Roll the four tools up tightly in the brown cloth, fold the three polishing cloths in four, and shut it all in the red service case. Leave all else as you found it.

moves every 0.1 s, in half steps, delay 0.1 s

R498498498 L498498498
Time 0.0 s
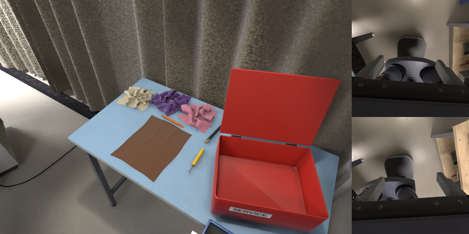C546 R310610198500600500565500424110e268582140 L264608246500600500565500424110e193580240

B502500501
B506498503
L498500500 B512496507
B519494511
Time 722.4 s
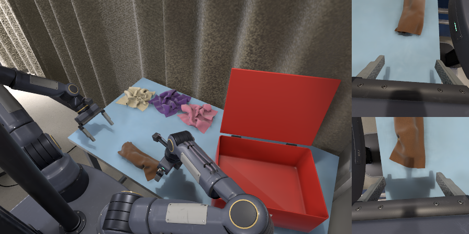C546 R492701372474595517553500585108e542627295 L417703421556575464446500416108e336608408

R500498498500500500500
hold
R500500498500500500493 L500498498500500500497
R500500498500502500500 L502498498500498502500
R500498500498506500500 L504498497501494504500
R501498506496514501500 L508498499499488506500
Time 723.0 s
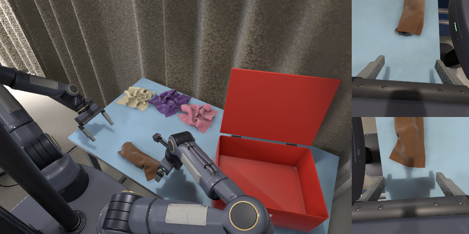C546 R492701372474595517554500584108e542628294 L418703421556575465447500415108e336608408

R502496510496520499493 L512496500497482509500
R504496511496526499500 L516496499496474513497
R504494513493530497493e493476517 L520494499496470515500
R505496515494534499500 L522494498497468517497
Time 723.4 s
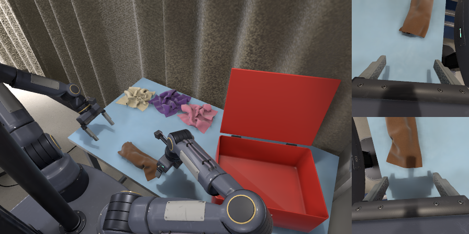C546 R493701374477596517566502575088e540623298 L420702422555579472461494408102e341602406

R505494515494534499493 L522494498497468517500
R505496515491534497500 L520494499497466517497
R504494513491534497493 L520494499497466517500
R505494515494534499500 L520494500497468517497
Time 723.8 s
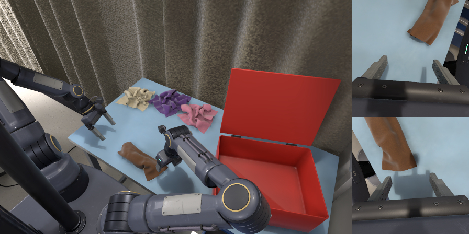C546 R494700378483597516582505556074e538617303 L425701422550584482484488402096e349596403

R506494513494534499493 L520494499497468517500
R505496515493534497500e490484526 L520494499497468517497
R505496515493532497493 L520494499497468517500
R504496513494532499500 L520496499497468517497
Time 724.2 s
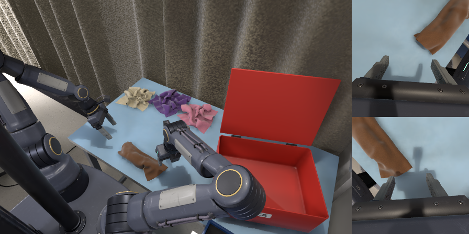C546 R495699381488598515594506535060e535614308 L429700422543590490508486401090e357592401

R502496512492534499493 L522500496497466517500
R502498512491534497500 L521504494497466517497
R502498514493534497493 L523508494495466517500
R500498512494532499500 L523510494495468517497
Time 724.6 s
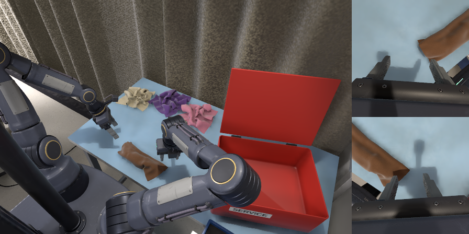C546 R496699384492599512599507514052e533611312 L433701421534594496530486406084e362590402

R500498512494534499493 L525510494497468517500
R500498510491534497500e497496529 L525510492497466517497
R500498510493532497493 L523510492497466517500
R500498510494532499500 L523510492497468517497
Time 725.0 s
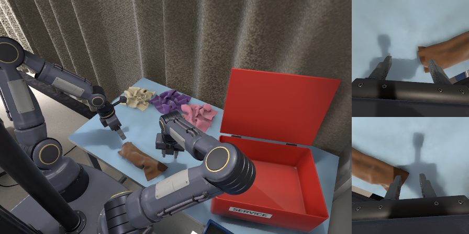C546 R496699386495600509599506489038e532609317 L439703420523597500552488415078e372590405

R500500512494534499493 L525510492497468517500
R500498512492534499500 L525510492495466517497
R500498510491532497500 L523510492495466517500
R499498508493530497500 L521508492496470515497
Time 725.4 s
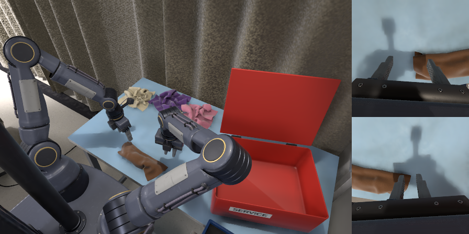C546 R496699389498600504594504466024e530608323 L444705419511599501571493430072e384591408

R499500506496526499500 L519506491498476513500
R499500506496520499500 L513504494497482509497
R499500504498512500500 L507504495499488506500
R496498503500506500500 L504502497500494502497
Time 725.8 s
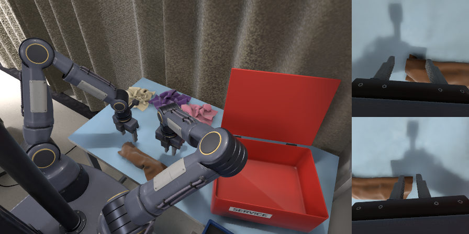C546 R497699391500600500585500448024e529608327 L448707418501600500584500445066e394592410

hold
L500498500500500500497
L498498500
L498498498500500500497
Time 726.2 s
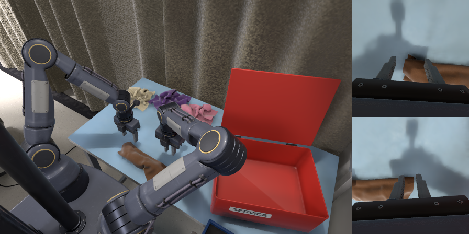C546 R496699391499600500585500447024e529607327 L449707418500600500585500447060e394593410

hold
L498498498500500500497
hold
L500500500500500500497
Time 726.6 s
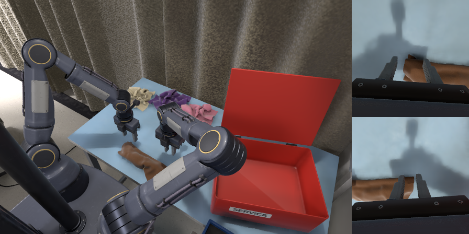C546 R496699391499600500585501447024e529607327 L448707417500600500585500447054e394592410

hold
L498500498500500500497
L498498498
L498498498500500500497
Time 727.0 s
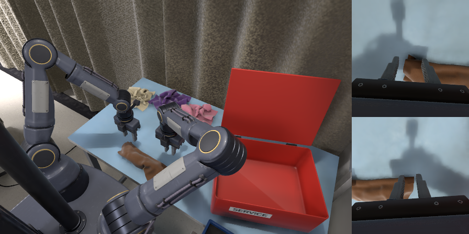C546 R496699391499600500585501447024e529607327 L449707417499600500585500447048e394593410

hold
L500500498500500498497
hold
L498498498500500500497
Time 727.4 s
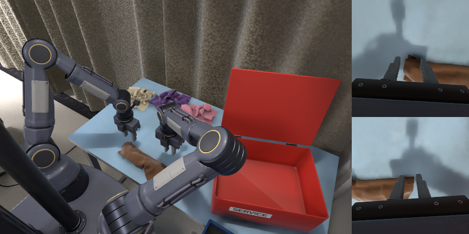C546 R496699391499600500585501447024e529607327 L449707417500600500585500447042e394593410

hold
L500498500500500500497
L500500500500500500493
L498502498500500500493
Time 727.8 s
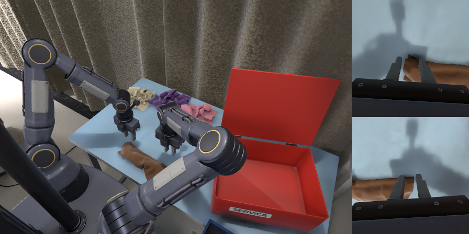C546 R496699391499600500585501447024e529607327 L449707417500600500585500447031e394593410

L498504498500500500493
L498508500500500500493
L498510500500500500493
L498512500500500498493
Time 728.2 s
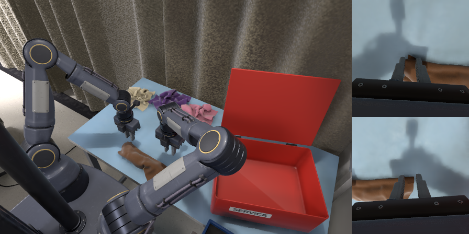C546 R496699391499600500585501447024e529607327 L449708418500600500585500447017e395593411

L496512501500500498493
L496514501500500500494
L498516498500500500496
L500516498500500500497
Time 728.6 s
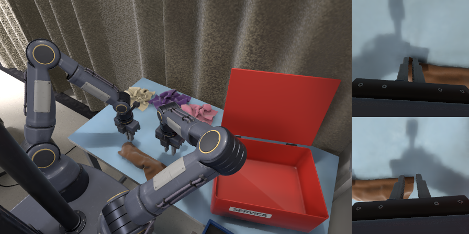C546 R496699391499600500585501447024e529607327 L448711418500600499585500447003e397594412

L498516498
L498514498
L498510498
L500506498
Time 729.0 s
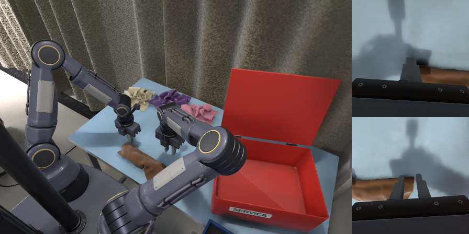C546 R496699391499600500585501447024e529607327 L448715418500600499585500447000e399595413

hold
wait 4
L498500498
L498502498
hold
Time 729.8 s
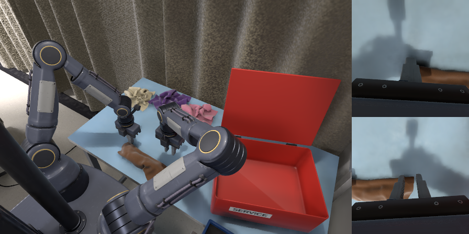C546 R496699391499600500585501447024e529607327 L448715418500600499585500447000e399596413

L500502500
L500502500
L498504498
L498502500
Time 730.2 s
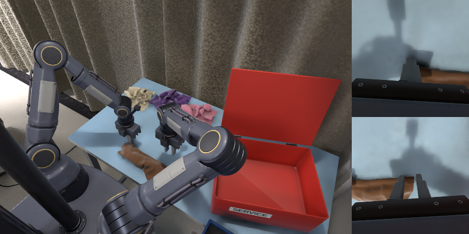C546 R496699391499600500585501447024e529607327 L448716418500600499585500447000e400596414

L503502506
L506502509
L506502511
L506502511
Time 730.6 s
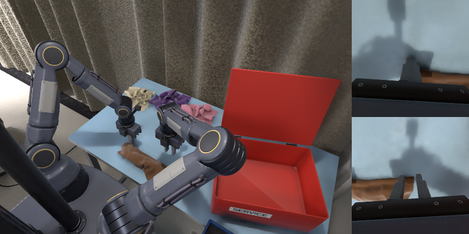C546 R496699391499600500585501447024e529607327 L449717419500600499585500447000e400597415

L506502513
L506502513
L506502513
L506502511
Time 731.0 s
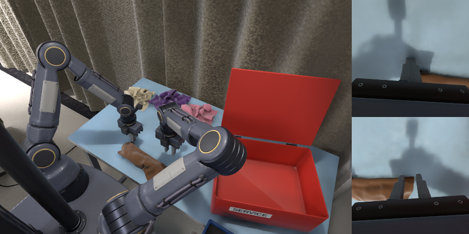C546 R496699391499600500585501447024e529607327 L450717422500600499585500447000e401598416

L504502511
L504502511
L506502513
L506502513
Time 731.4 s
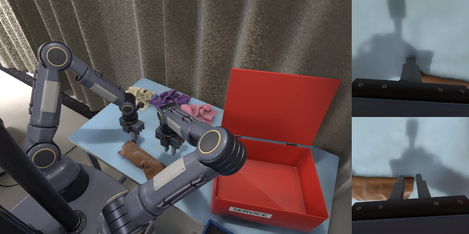C546 R496699391499600500585501447024e529608327 L452717424500600499585499447000e401599417

L506502513
L504502513
L504502511
L506502511
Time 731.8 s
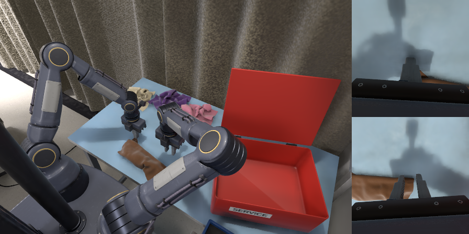C546 R496699391499600500585501447024e529607327 L454717427500600499585499447000e402600418

L506502513
L504502511
L501502506
hold
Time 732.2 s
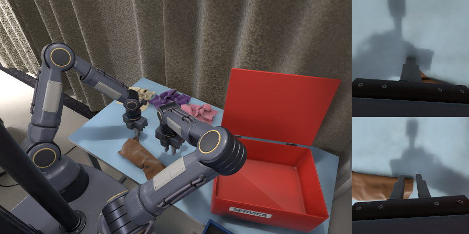C546 R496699391499600500585501447024e529607327 L455717429500600499585499447000e402601419

hold
hold
hold
hold
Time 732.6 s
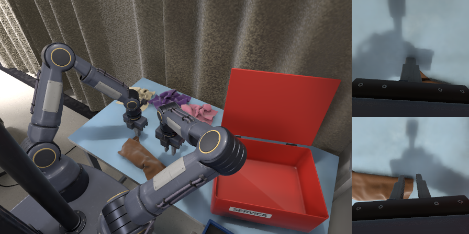C546 R496699391499600500585501447024e529607327 L455717430500600499585499447000e402601419

hold
L498502500
L501502506
L504502510
